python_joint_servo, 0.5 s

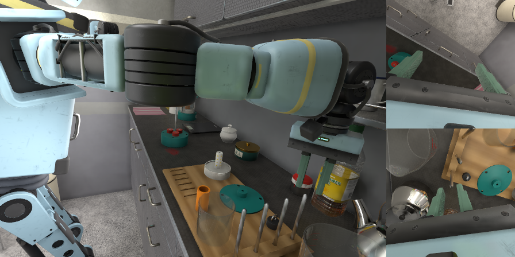R joints 111 80 -100 59 92 -89 -33, 385 -714 180, 0 -1 -100, -21 98 -1, 26. L joints 117 48 -83 131 -70 97 -95, 310 179 288, 0 0 -100, 0 100 0, 110. Torso joints 499. Base. Camera -44 -810 402, 64 70 -32, 75 -66 8
right.servo_j([1.941, 1.392, -1.753, 1.031, 1.599, -1.560, -0.580])
right.gripper.move(0.026)
left.servo_j([2.046, 0.840, -1.442, 2.293, -1.222, 1.691, -1.655])
left.gripper.move(0.110)
torso.move(0.499)
base.move(0.000, 0.000, 0.000)

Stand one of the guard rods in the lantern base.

right.servo_j([1.812, 1.391, -1.772, 1.033, 1.664, -1.420, -0.581])
left.servo_j([2.045, 0.841, -1.442, 2.293, -1.222, 1.691, -1.656])
